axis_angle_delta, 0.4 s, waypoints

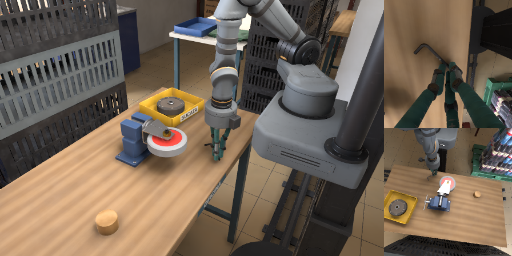R 291 61 31, -1 -1 -100, -75 -66 1, 11. Base. Camera -8 778 649, 41 -73 -55, -86 -50 2

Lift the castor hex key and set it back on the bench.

position: 0.0 0.1 -1.9; rotation: -0.03 -0.09 1.00 3.2; gripper: 0.0
base: 0.0 0.0 0.0
